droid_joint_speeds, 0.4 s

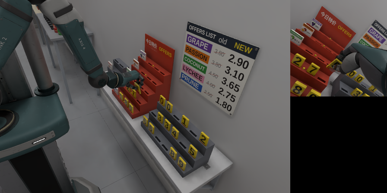R joints -96 33 130 -49 8, -17 553 180, -14 48 -87, 3 88 48, 4, tips 14 36 124, 23 55 125, 6 56 125. Torso joints 665. Base. Camera 652 173 688, -68 43 -60, 52 85 2

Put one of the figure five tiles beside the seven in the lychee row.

[0.00, 0.16, -0.02, -0.21, 0.00, 1.00, 0.000, 0.000, 0.000, 0.000, 0.000, 0.000, 0.000, 0.000, 0.000, 0.000, 0.000, 0.000, 0.000]
